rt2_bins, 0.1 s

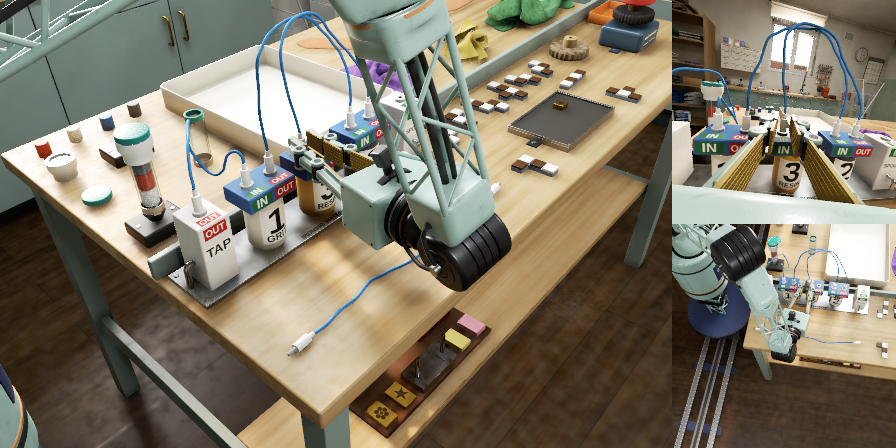R 654 -180 152, 16 99 -3, 99 -16 0, 23. Camera 98 -810 641, 55 57 -61, 69 -72 -5

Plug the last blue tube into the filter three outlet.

0 127 122 128 127 128 125 221
